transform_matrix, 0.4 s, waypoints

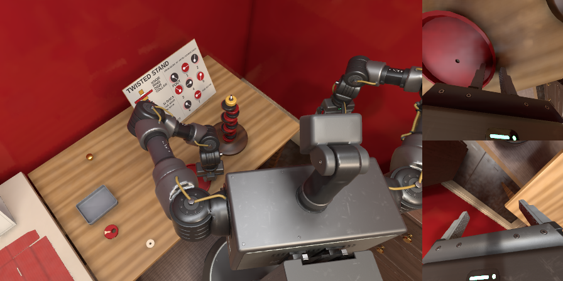R 505 -329 187, 0 0 -100, 0 100 0, 110. L 372 190 21, 0 0 -100, 0 -100 0, 30. Base. Camera -145 237 1210, 51 -5 -86, -11 -99 -1
right matrix: -1.000 0.001 0.000 0.505 0.001 1.000 0.000 -0.329 0.000 0.000 -1.000 0.187; gripper: 0.110
left matrix: 1.000 -0.004 0.002 0.372 -0.004 -1.000 0.004 0.190 0.002 -0.004 -1.000 0.021; gripper: 0.030
base: 0.000 0.000 0.000

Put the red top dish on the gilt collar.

left matrix: 1.000 -0.003 0.003 0.372 -0.003 -1.000 0.003 0.189 0.003 -0.003 -1.000 0.020; gripper: 0.000
